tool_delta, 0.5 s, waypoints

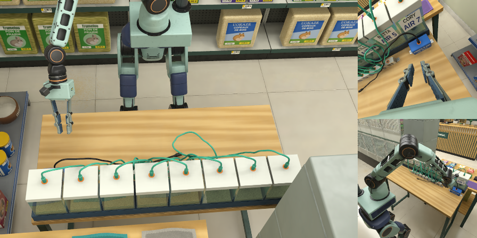R -352 1328 849, 7 82 -57, -99 14 7, 24. Camera 2280, 5 82 56, 100 -6 0

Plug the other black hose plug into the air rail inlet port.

R471386513500457553500
